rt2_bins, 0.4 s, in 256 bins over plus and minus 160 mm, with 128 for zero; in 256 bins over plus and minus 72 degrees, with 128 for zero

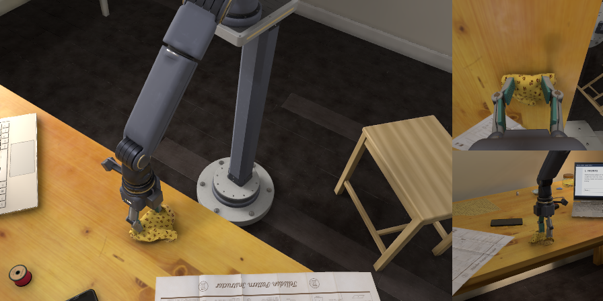R 606 174 29, 0 0 -100, -99 -11 0, 52. Camera 855 572 827, -50 -38 -77, -66 75 6

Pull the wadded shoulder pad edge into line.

0 121 126 184 128 128 128 43
